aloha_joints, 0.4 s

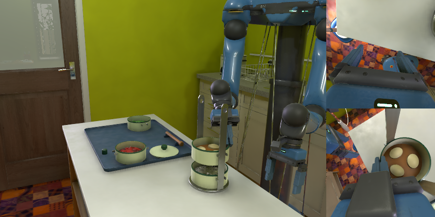R joints -22 16 102 16 -77 -20, 592 57 154, 50 48 -72, 70 -71 0, 5. L joints 4 18 94 1 -102 158, 570 245 61, 16 -1 -99, -32 -95 -4, 94. Torso joints 670. Base. Camera 1426 502 533, -72 -65 -27, -67 74 0
[0.072, 0.308, 1.636, 0.025, -1.781, 2.749, 1.00, -0.389, 0.282, 1.787, 0.271, -1.349, -0.348, 0.05, 0.670, 0.000, 0.000, 0.000]

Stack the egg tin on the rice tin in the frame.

[0.072, 0.307, 1.638, 0.025, -1.782, 2.749, 1.00, -0.392, 0.246, 1.717, 0.269, -1.243, -0.375, 0.00, 0.670, 0.000, 0.000, 0.000]
